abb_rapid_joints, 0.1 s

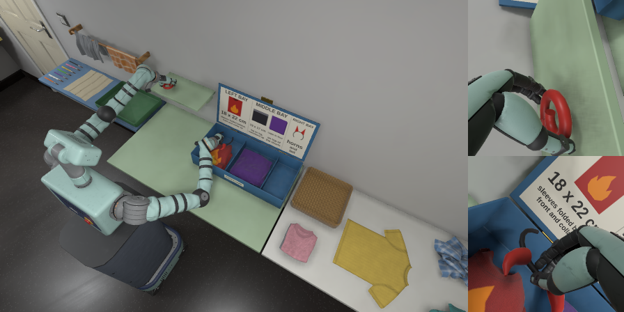R joints 52 40 -31 81 45 -70 57, 678 -240 142, 26 0 -97, 97 0 26, 4, tips 13 32 104, 17 49 105, 4 48 105. L joints 93 22 -17 34 60 -82 -20, 754 160 354, 38 35 -86, -66 76 1, 63, tips 13 -3 105, 18 -78 105, 3 -79 105. Torso joints 262. Base. Camera -83 -784 1385, 48 28 -83, 51 -86 1
T_ROB_R: MoveAbsJ [51.9,40.0,-31.0,80.6,45.2,-69.6,56.5], vmax, fine, tool0;
T_ROB_R: g_MoveTo 4.0;
T_ROB_R: Set_thumb [12.9,31.7,104.0];
T_ROB_R: Set_index [17.4,48.9,104.5];
T_ROB_R: Set_middle [3.5,47.7,105.0];
T_ROB_L: MoveAbsJ [93.0,22.3,-16.8,34.1,60.4,-82.4,-19.8], vmax, fine, tool0;
T_ROB_L: g_MoveTo 62.6;
T_ROB_L: Set_thumb [12.9,-3.3,105.3];
T_ROB_L: Set_index [17.6,-78.2,105.4];
T_ROB_L: Set_middle [3.3,-78.8,105.5];
Set_torso [261.6];
Set_base [0.0,0.0,0.0];

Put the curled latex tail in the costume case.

T_ROB_R: g_MoveTo 0.0;
T_ROB_R: Set_thumb [12.1,37.3,102.1];
T_ROB_R: Set_index [17.3,46.8,103.8];
T_ROB_R: Set_middle [3.7,43.8,103.1];
T_ROB_L: MoveAbsJ [92.0,22.8,-16.4,37.5,60.9,-85.1,-17.6], vmax, fine, tool0;
T_ROB_L: g_MoveTo 47.7;
T_ROB_L: Set_thumb [12.8,-14.3,105.4];
T_ROB_L: Set_index [17.1,-70.7,105.8];
T_ROB_L: Set_middle [3.3,-77.3,105.5];
